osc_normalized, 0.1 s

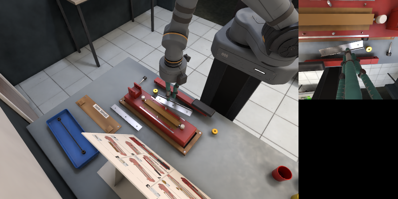R 319 -140 42, -1 1 -100, 66 -75 -1, 19. Base. Camera 724 129 665, -42 -42 -80, -68 74 -3

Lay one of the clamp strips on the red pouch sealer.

[-0.005, -0.001, -0.012, 0.000, 0.000, 0.000, 0.71, 0.000, 0.000, 0.000]
